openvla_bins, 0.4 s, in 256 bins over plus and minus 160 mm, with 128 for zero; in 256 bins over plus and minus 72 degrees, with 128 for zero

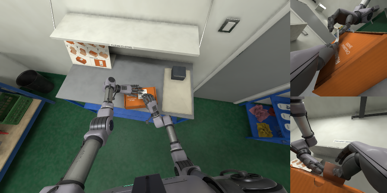R -13 9 749, -55 -66 52, 0 -62 -78, 21, tips 15 28 124, 22 64 125, 5 64 126, -12 65 122, -32 65 109. L -114 -18 858, 32 28 90, -95 17 28, 30, tips 55 -104 75, 30 -143 97, 5 -154 101, -20 -144 98, -44 -120 88. Base. Head -8 69. Camera 833, 0 -36 -93

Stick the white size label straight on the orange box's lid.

128 128 128 128 128 128 52 128 128 128 128 128 128 128 128 128 128 128 128 128 128 128 128 128 128 128 128 128 40 128 128 128 128 128 128 128 129 129 128 128 128 128 128 128 128 128 128 128 128
